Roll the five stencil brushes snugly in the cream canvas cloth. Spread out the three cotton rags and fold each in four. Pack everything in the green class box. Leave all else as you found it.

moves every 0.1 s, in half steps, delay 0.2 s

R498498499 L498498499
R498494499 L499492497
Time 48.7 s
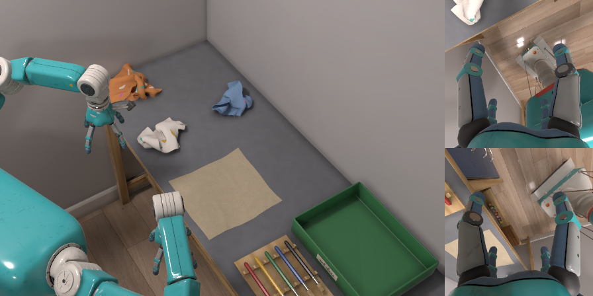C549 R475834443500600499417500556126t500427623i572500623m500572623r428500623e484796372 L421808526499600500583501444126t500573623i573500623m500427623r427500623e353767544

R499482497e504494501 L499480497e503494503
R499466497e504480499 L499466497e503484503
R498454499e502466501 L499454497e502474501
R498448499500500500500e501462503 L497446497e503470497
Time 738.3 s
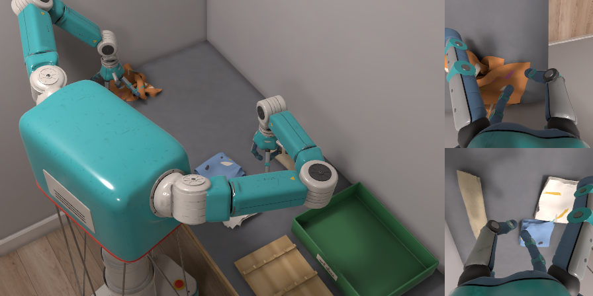C549 R544835526500600500400500504012t500487623i596500608m500513623r405500609e566777458 L410857625500600500461500408030t500522623i596500609m500478623r403500608e364751607

L493520502e499520504
L496518501
L494518500
L496520501
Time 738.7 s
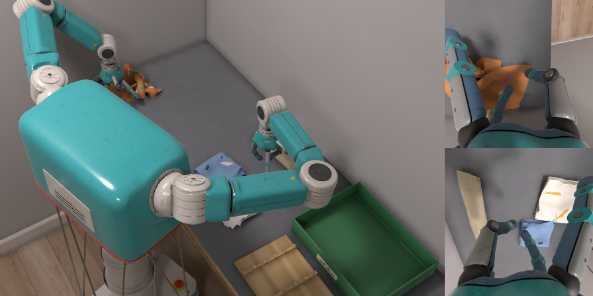C549 R544835526500600499400500504012t500487623i596500608m500513623r405500609e565777458 L409862626500600500461500408030t500522623i596500609m500478623r403500608e364754608

L497520501
L500518500
L501514498
L501506498
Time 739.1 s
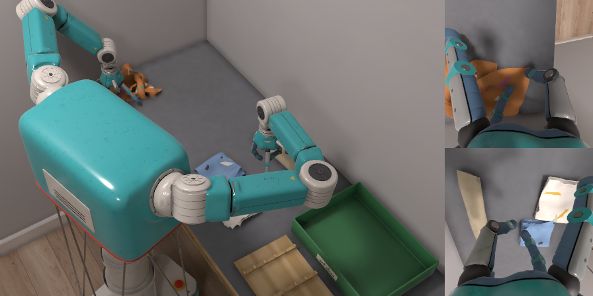C549 R544835526500600499400500504012t500487623i596500608m500513623r405500609e565777458 L408867626500600500461500408030t500522623i596500609m500478623r403500608e365757609

L498504499
hold
Lt500500501
Lt500497501m500504500
Lt500496500m500505500
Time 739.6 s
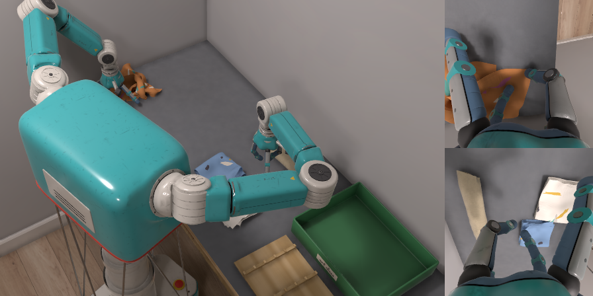C549 R544835526500600500400500504012t500487623i596500608m500513623r405500609e565777458 L408868626500600500461500408030t500522623i596500609m500478623r403500608e366758609

Lt500501500
Lm500505500
Lm500505500
Lm500505500
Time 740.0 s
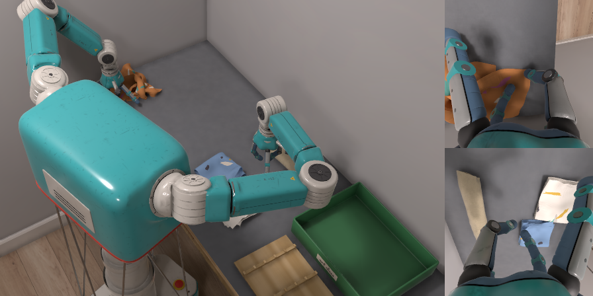C549 R544835526500600500400500504012t500487623i596500608m500513623r405500609e565777458 L408868626500600500461500408026t500521623i596500609m500482623r403500608e366758609

L499504497m500506500
Lt500498499m500505498
Lt500490497i498500501m500514493r504500503
Lt500484493i496500504m500521487r505500504
Lt500484493i494500505m500520487r505500504
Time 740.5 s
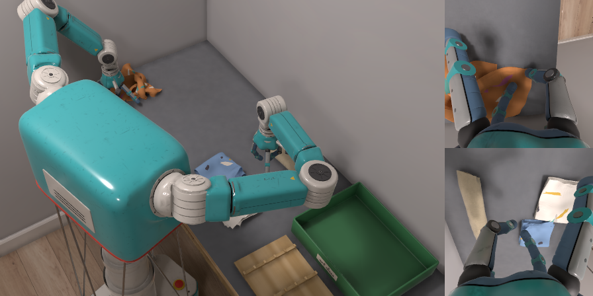C549 R544835526500600500400500504012t500487623i596500608m500513623r405500609e565777458 L408868627500600500461500408021t500522622i596500609m500487623r404500608e366758609

Lt500490495i494500505m500513492r505500504
Li495500504m500508496r505500504
Lt500506505i506500495m500489509r495500496
Lt500503505i508500493m500492508
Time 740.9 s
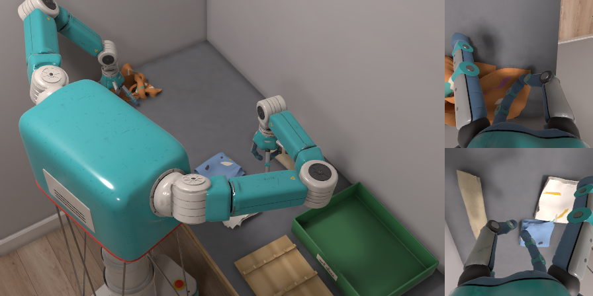C549 R544835526500600499400500504012t500487623i596500608m500513623r405500609e565777458 L408868626500600500461500408000t500510618i589500615m500502615r410500613e366758609

Lt500500503m500494506
Lt500496502m500501502
L500498500t500495501m500503503
Lm500504503
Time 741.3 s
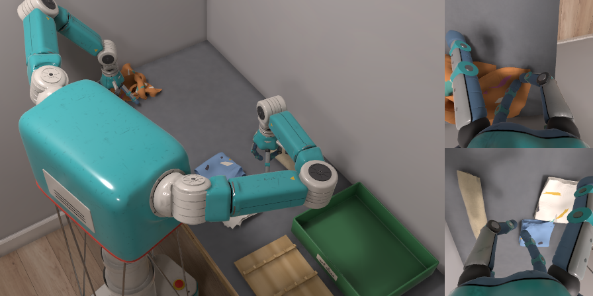C549 R544835526500600500400500504012t500487623i596500608m500513623r405500609e565777458 L408868626500600500461500408001t500510622i593500611m500496622r405500609e366758609

Lt500499500m500506501
Lt500492496i502500498m500511494r502500501
Lt500484491i499500501m500520486r505500504
L499500497t500486491i501500500m500517487
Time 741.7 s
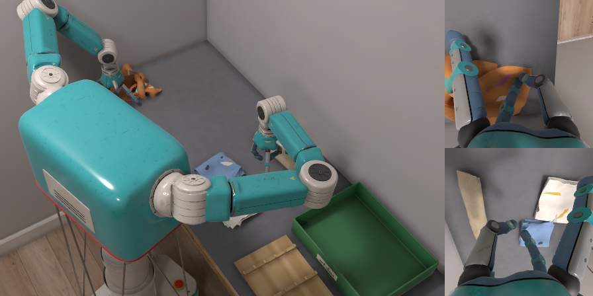C549 R544835526500600500400500504012t500487623i596500608m500513623r405500609e565777458 L408867627500600501461501408000t500510624i593500611m500500625r404500609e366758609

L498490495t500497496i502500498m500503495r501500501
L499482496498494499500t500510499i503500497m500482500r497500498
L501478498500482500500t500515500i503500497m500477500r496500497
L500482500500472500500t500514501i502500498m500479500
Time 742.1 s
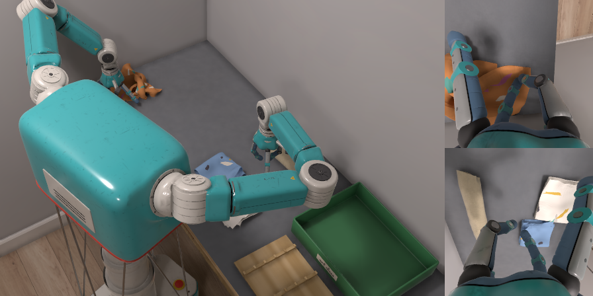C549 R544835526500600499400500504012t500487623i596500608m500513623r405500609e565777458 L408866626500600500461500408000t500509622i592500612m500499624r408500612e365758609

L498488499500466500500r499500499
L498492499500464500500i502500498
L500492500500464500500i502500498
L500492500500464500500r498500498
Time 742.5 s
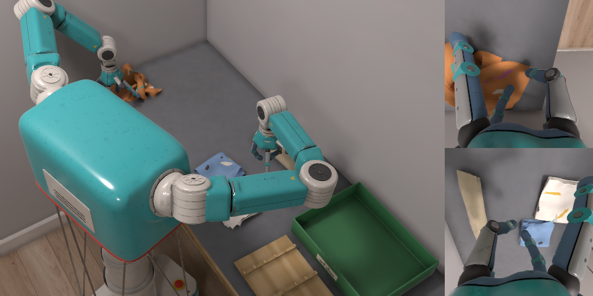C549 R544835526500600499400500504012t500487623i596500608m500513623r405500609e565777458 L408863626500600500482500402032t500523623i591500613m500478623r405500609e364756608

L498494499500464500500r498500498
L498494499500464500500i504500497
L500494500500464500500
L500494500500464500500
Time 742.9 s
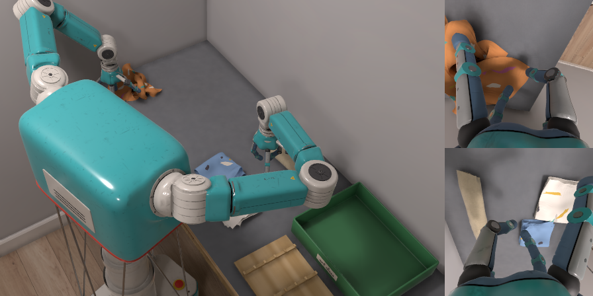C549 R544835526500600500400500504012t500487623i596500608m500513623r405500609e565777458 L408863627500600500509500400034t500524623i590500614m500477623r405500610e363756608

L500494500500464500500i503500497
L498494499501466498500i503500497
L498494499501468498500i503500497
L499494497498476499500
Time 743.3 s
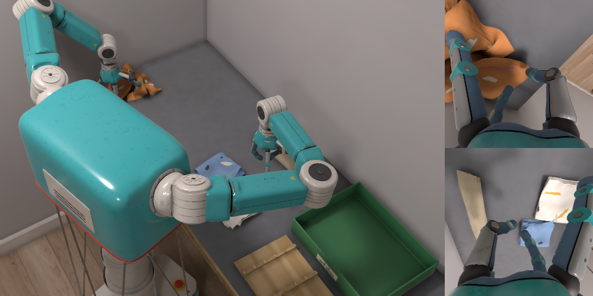C549 R544835526500600499400500504012t500487623i596500608m500513623r405500609e565777458 L409862627500600500538500408034t500524623i593500612m500477623r405500610e363755607

L501496498
L500498500500498500500
hold
hold
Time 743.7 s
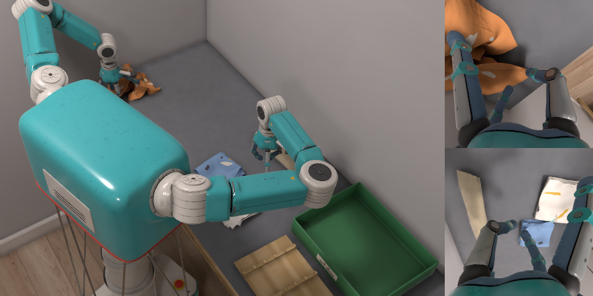C549 R544835526500600499400500504012t500487623i596500608m500513623r405500609e565777458 L409861627500600499548499412034t500524623i593500612m500477623r405500610e363755607

hold
L503504499
L504510501
L506512502
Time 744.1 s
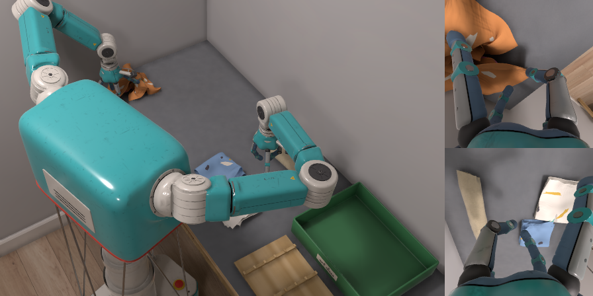C549 R544835526500600500400500504012t500487623i596500608m500513623r405500609e565777458 L409861627500600500548500412034t500524623i593500611m500477623r405500610e363755607

L506512502
L504512501
L502514501
L502514501
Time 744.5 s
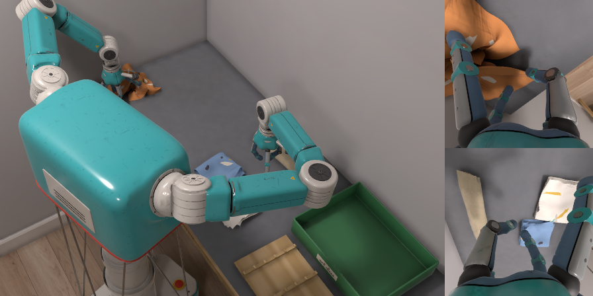C549 R544835526500600500400500504012t500487623i596500608m500513623r405500609e565777458 L410865627500600500548500412034t500524623i593500611m500477623r405500610e365757608

L500514500
L500512500i504500497
L499510497i504500496
L499510497i504500496m500499501
